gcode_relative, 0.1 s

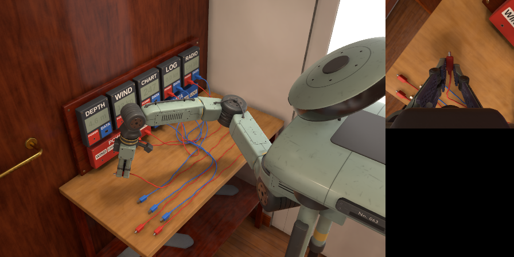R 754 155 917, 18 16 -97, 67 -75 0, 14. Base. Camera -35 736 1832, 50 -62 -61, -78 -63 0

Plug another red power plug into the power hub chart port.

G91 G1 X13.2 Y-10.8 Z-4.7 A0.0 B0.1 C-6.0 S0.0
